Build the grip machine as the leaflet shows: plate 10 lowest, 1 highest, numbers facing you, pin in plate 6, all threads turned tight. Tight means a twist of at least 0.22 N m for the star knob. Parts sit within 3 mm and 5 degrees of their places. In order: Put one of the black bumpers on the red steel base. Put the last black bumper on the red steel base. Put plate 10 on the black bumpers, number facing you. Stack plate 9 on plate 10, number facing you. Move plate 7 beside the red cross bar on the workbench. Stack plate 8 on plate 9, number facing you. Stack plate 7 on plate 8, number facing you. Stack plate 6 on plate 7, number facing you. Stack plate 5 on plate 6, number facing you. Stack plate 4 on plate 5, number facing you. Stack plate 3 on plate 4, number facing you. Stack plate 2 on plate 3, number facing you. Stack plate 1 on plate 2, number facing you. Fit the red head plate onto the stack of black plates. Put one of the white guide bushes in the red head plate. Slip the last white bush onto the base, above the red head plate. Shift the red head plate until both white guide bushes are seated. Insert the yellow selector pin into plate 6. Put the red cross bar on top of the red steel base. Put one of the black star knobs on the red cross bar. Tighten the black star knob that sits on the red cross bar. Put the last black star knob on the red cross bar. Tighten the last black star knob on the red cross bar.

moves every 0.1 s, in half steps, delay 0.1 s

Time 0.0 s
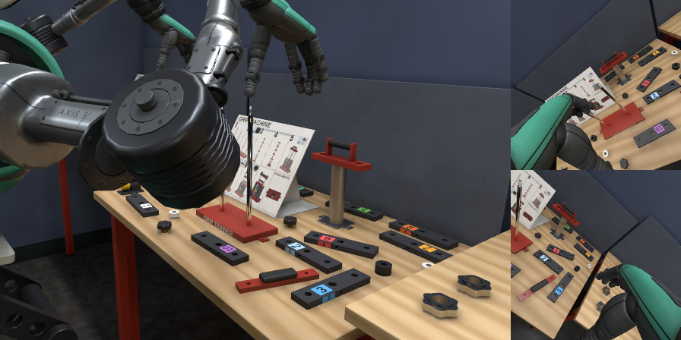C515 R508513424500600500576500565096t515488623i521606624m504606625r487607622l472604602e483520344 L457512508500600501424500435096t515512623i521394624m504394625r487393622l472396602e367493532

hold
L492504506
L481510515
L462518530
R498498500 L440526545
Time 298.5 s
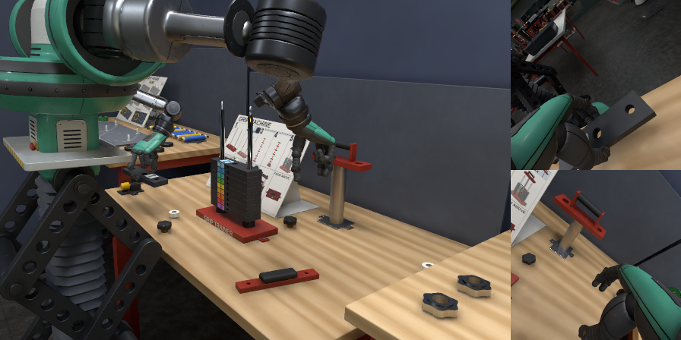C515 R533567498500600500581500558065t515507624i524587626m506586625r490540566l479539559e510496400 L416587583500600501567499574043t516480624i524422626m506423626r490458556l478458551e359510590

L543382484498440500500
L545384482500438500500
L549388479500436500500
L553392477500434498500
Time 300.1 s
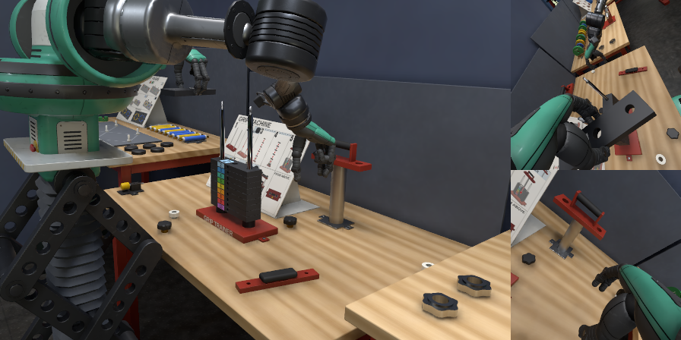C515 R533566498500600500581500558065t515507624i524587626m506586625r490540566l479539559e510496400 L456523563499600500410499543043t516480624i524422626m506423626r490458556l478458551e356495592

L547474479500434498500
L547480481500434498500
L549488485500436500500
L552494491502436500500
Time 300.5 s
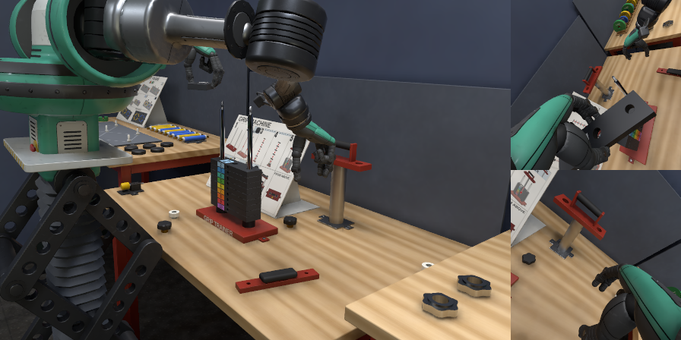C515 R533567498500600500581500558065t515507624i524587626m506586625r490540566l479539559e510496400 L466520559499600499400499497043t516480624i524422626m506423626r490458556l478458551e369496595

L552502495502436500500
L550506499502440500500
L542510502502448500500
L534510504502458500500
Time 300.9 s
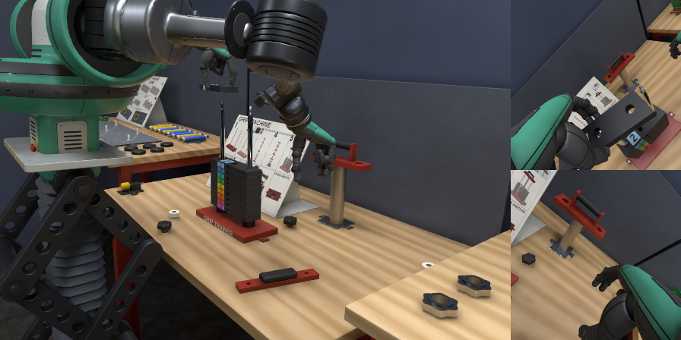C515 R533567498500600500581500558065t515507624i524587626m506586625r490540566l479539559e510496400 L476522559499600500410499456043t516480624i524422626m506423626r490458556l478458551e387498595

L526508505502470500500t502466489r500499500
L518502503502480500500
L508498502502490500500
hold
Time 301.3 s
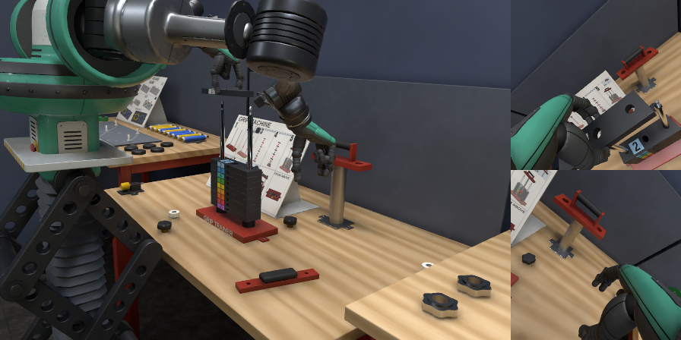C515 R533567498500600500581500558065t515507624i524587626m506586625r490540566l479539559e510496400 L480524559499600500419499442043t516480624i524422626m506423626r490457556l478459551e394499594

hold
hold
hold
L503496490
L511498481502500498500
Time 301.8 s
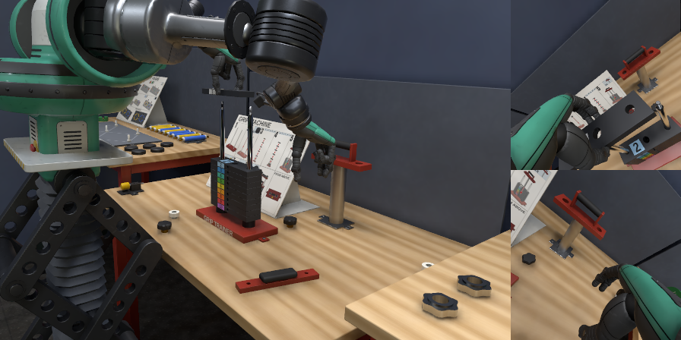C515 R533567498500600500581500558065t515507624i524587626m506586625r490540566l479539559e510496400 L481524559499600500419500442043t515480624i524422626m506423626r490457556l478459551e394500594

L520504471504502498500
L526506463506502498500e540500490
L524508463506502498500e538500490
L518508471e530502490
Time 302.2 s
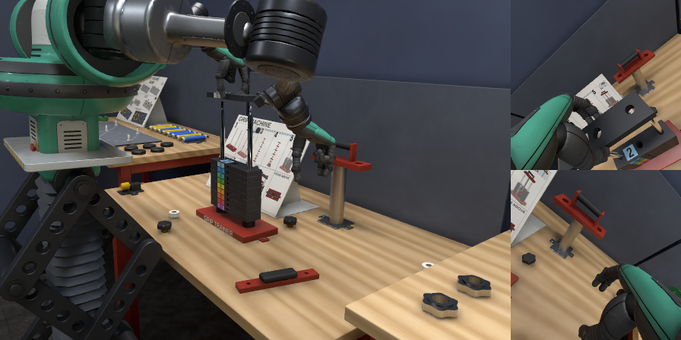C515 R533566498500600500581500558065t515507624i524587626m506586625r490540566l479539559e510496400 L486526553501600504418503443043t515480624i524422626m506423626r490457556l478459551e402500592

L509516483e514508495
L504518494e504508498
L500522498e496510500
L498524498e496508500
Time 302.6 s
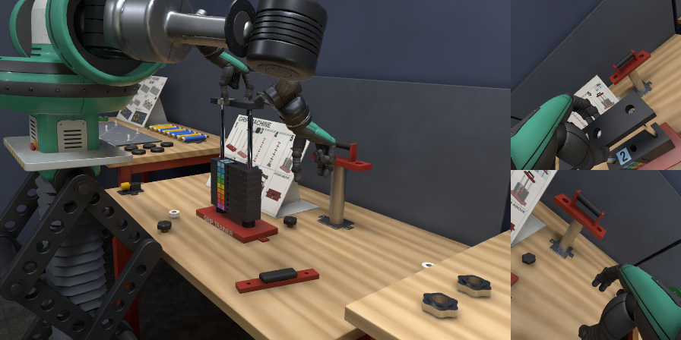C515 R533567498500600500581500558065t515507624i524587626m506586625r490540566l479539559e510496400 L487532551501600504418503443043t515480624i524422626m506423626r490457556l478459551e403502591

L498516498
L498508498
L498500498
hold
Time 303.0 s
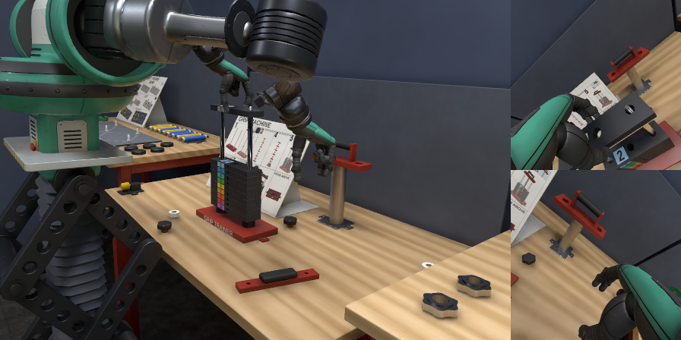C515 R533567498500600500581500558065t515507624i524587626m506586625r490540566l479539559e510496400 L487536551501600504418503443043t515480624i524422626m506423626r490457556l478459551e403504591

hold
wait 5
L498506498502502500500
L496522498
L496546498
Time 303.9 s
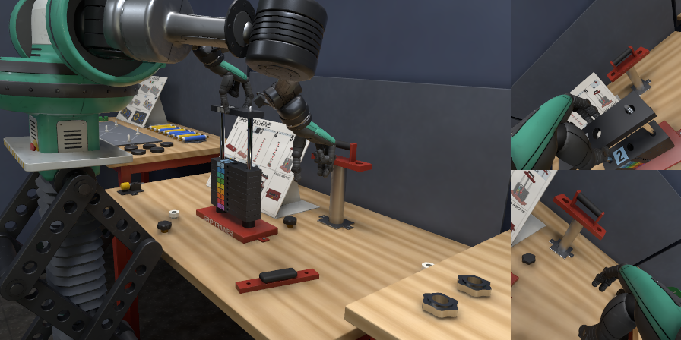C515 R533567498500600500581500558065t515507624i524587626m506586625r490540566l479539559e510496400 L487537551501600505417504444043t515480624i524422626m506423626r490457556l478459551e402505591

L498564498
L496578496
L496582496502500498500
L496582496e490530493
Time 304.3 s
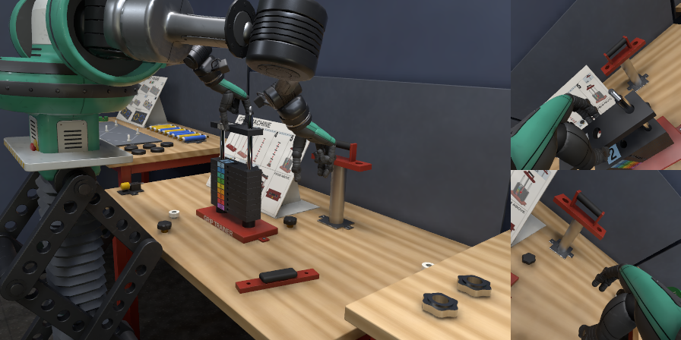C515 R533567498500600500581500558065t515507624i524587626m506586625r490540566l479539559e510496400 L487552551501600505418504444043t515480624i524422626m506423626r490457556l478459551e400512590

L496578496e494526492
L496564496e496522492
L496550496e496520494
L496530496e498512496
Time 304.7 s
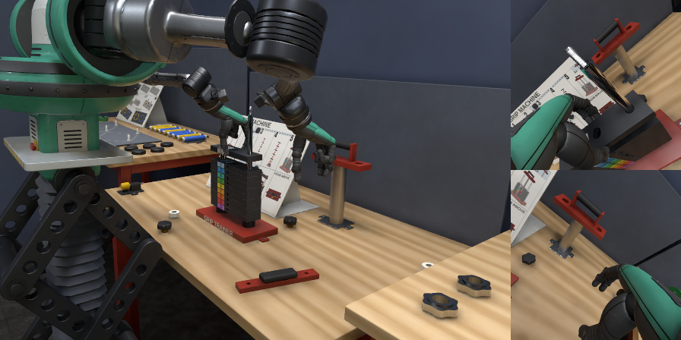C515 R533567498500600500581500558065t515507624i524587626m506586625r490540566l479539559e510496400 L487568551502600506418505443043t515480624i524422626m506423626r490457556l478459551e399517588

L496520496500500500500t502474493i498515497m500514496e500506498
L496508496t501491499i499505500m500505499
Lt500501500i500499500m500499500
L496506498i500499500m500499500
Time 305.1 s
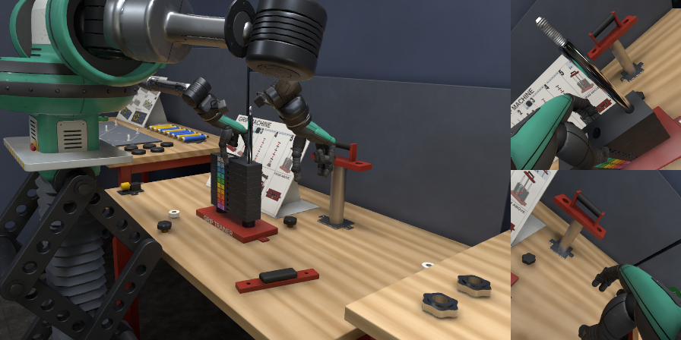C515 R533566497500600500581500558065t515507624i524587626m506586625r490540566l479539559e510496400 L487571551503600506418505443044t515480624i524421626m506421626r490457556l478459551e399517588

Lt500502500i500499500m500499500
Lt500502500i500499500m500499500
Lt500507500i500496500m500496500r500501501l500501501
Lt500512500i500490499m500491499r500500503
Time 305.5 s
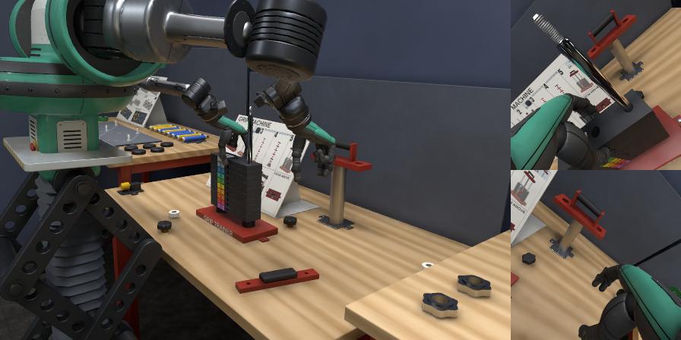C515 R533567498500600500581500558065t515507624i524587626m506586625r490540566l479539559e510496400 L487572551502600505418505443050t515483624i524418626m506418626r490457556l478459551e398518588

Lt500509500i500492499r500501504l500501504
L500498500i500498500m500497500r500503505
Li500503500m500502500r500503504l501501506
Lr500502504
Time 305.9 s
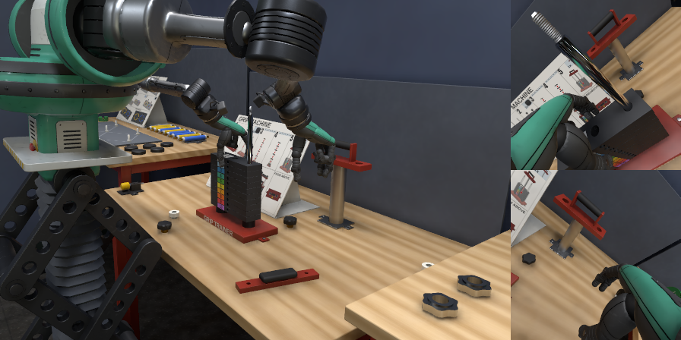C515 R533567497500600500581500558065t515507624i524587626m506586625r490540566l479539559e510496400 L487572550502600505418505443067t515493624i524411625m506411626r490460561l478460555e398518588

Li500502500r500500502l501501504
Lr500500502l500500502
hold
Lr500499502
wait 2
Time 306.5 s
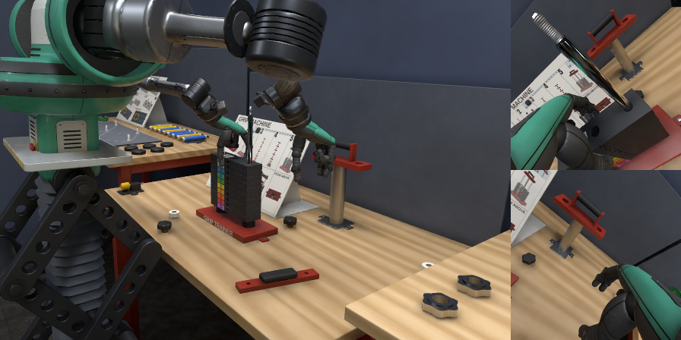C515 R533567497500600500581500558065t515507624i524587626m506586625r490540566l479539559e510496400 L487572550502600505418505443065t515493624i524414625m506413625r490460566l479461560e398518588

hold
hold
L500500500
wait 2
Ri500501500 L500500500
Rt500496501i499505501m500503501r500500503l500499501
Rt500489501i498509501m500510501r499501525l501497515
Rt500484499i498515499m499516500r497526550l499509538
Rt501486497i498513497m498516499r497556549l494540546
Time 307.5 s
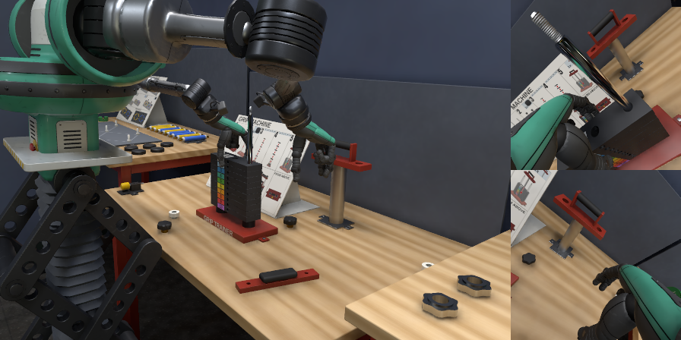C515 R533567497500600500581500558081t514498626i522595627m506593626r489539584l480536570e510496400 L487572551502600505418505443065t515493624i524414625m506413625r490460566l479461560e398518588

Ri499508498r499556527l492567524
Rt500496499r500538505l492553503
Rr500517498l499526493
Rr500509498l501507496
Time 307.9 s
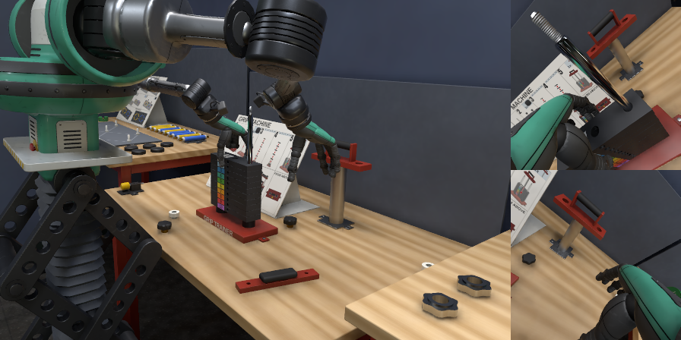C515 R533567497500600500581500558096t515487623i521605624m504606625r488601623l471601604e510496400 L487572550502600505418505443065t515493624i524414625m506413625r490460566l479461560e398518588

Rr500504499
R504496508t500506501i500494501m500494500r500495500l500496502 L502492498
R511490521t500511501i500489501m500488500r500488500l500491504 L504480496
R522478545t500513501i500489500m500487500r500488500l500489505 L499466486
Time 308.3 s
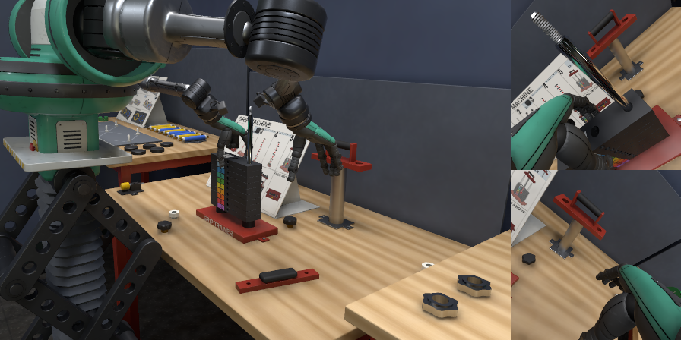C515 R534566499500600500581500558095t515491624i521600626m504602625r487602622l473598605e511496402 L487571550502600505418505443065t515493624i524414625m506413625r490460566l479461560e399517588

R536468568t500513500i500493499m500488500r500488500l500488503 L491456476500498500500
R543458586t500513500i500492499m500488500r500488500l499488501e526486579 L476450465
R545450596t500513500i500488500m500488500r500488500l500490500e525478591 L460454456
R546444600t500512500i500488500m500488500r500488500l500497499 L452450457
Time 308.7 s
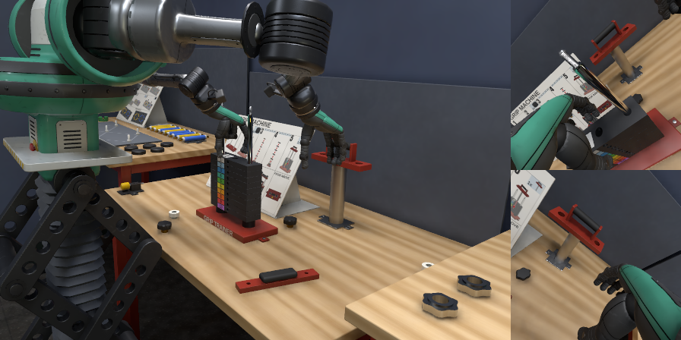C515 R542559513500600500581500558063t515508624i521588625m504586625r487585622l473581610e516493417 L484562545502600506418505443065t515493624i524414625m506413625r490460566l479461560e400515588

R543446598500500500500t500510500i500488500m500490500r500494500l500497500 L452442467498500502500
R544448600i500497500m500498500r500496500l500499500 L463418486e501468510
R544462602t500499500i500499500m500499500r500498500 L476400507498500502500e497454514
R545480598t500499500i500499500r500497500l500499500 L485386527e489446519
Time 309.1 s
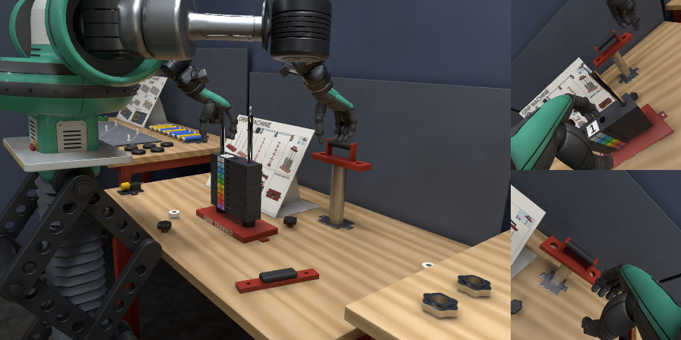C515 R551548534499600499581501558042t515519624i521576625m504576625r487577622l473577609e518490439 L475548539502600505418505443065t515493624i524414625m506413625r490460566l479461560e400510590

R547502592t501511498i500492499m500496499 L488384543498498502500e481446519
R542520574t500502500i500498500m500498500 L489392561496498502500
R533524550t500506500i500497500m500498500r500499500l500499500 L486404577
R519520525t500496501i500502501m500500501 L479426593496500502500
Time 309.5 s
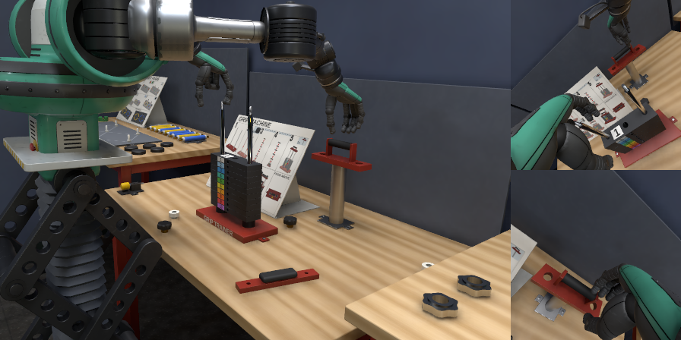C515 R561549552499600499581501559035t515523624i521572625m504574625r488574622l472576609e513493458 L472525550501600503419503442065t515493624i524414625m506413625r490460566l479461560e393500594

R509510510i500501500 L472454606496498502500
L464484612496498500500
R500500498500500500500 L456510615
R500500498 L450534611
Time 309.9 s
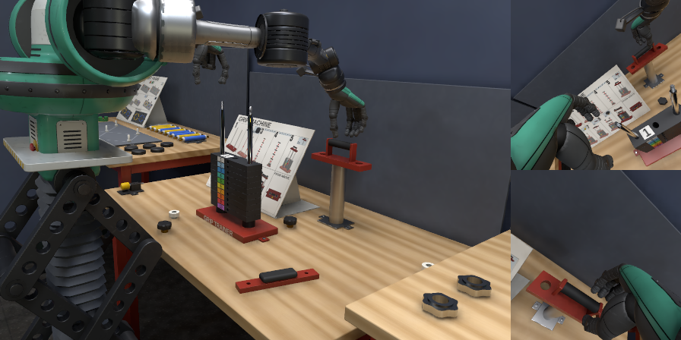C515 R563550554500600500581500559038t515521624i521573625m504574626r488574622l472576609e513494460 L466518571500600500419500441065t515493624i524414625m506413625r490460566l479461560e371497595

L447552601
L447568587
L446582575
L447594565
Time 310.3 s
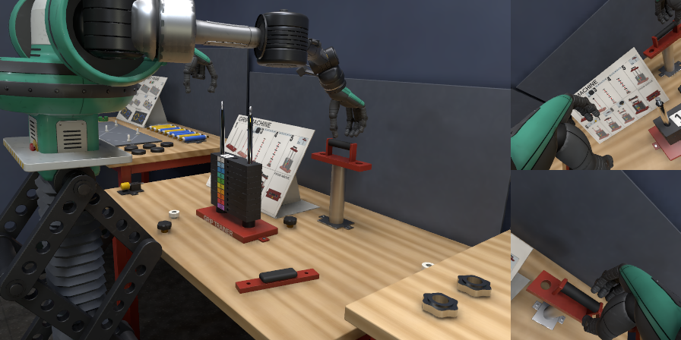C515 R563550554500600500581500559038t515521624i521573625m504574626r488574622l472576609e513494460 L456530592500600500419500441065t515493624i524414625m506413625r490460566l479461560e350494589

L453604553
L458608540
L464608532
L471592524
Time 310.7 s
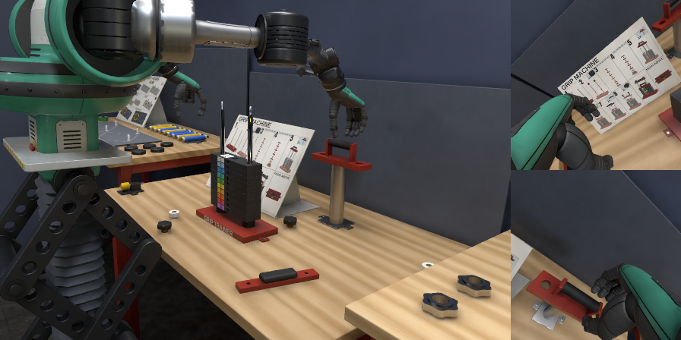C515 R563550554500600500581500559038t515521624i521573625m504574626r488574622l472576609e513494460 L447551602500600500419500441065t515493624i524414625m506413625r490460566l479461560e341491585

L481568513
L488540505
L496516502
hold
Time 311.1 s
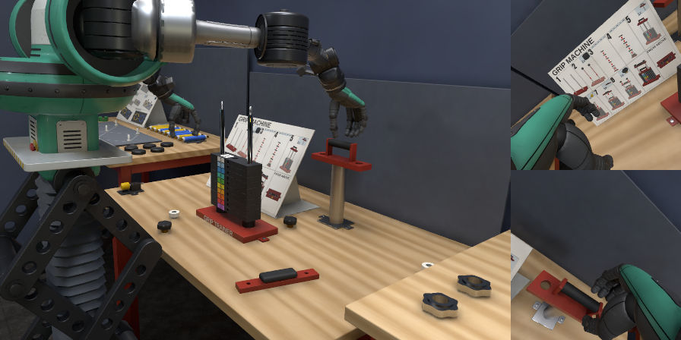C515 R563550554500600500581500559038t515521624i521573625m504574626r488574622l472576609e513494460 L443564605500600500419500441065t515493624i524414625m506413625r490460566l479461560e341492585

hold
hold
R498508506
R499520514502500500500t500503500i500498500m500497500r500497500l500498500
R497534524t500505500i500495500m500494500r500495500l500496500
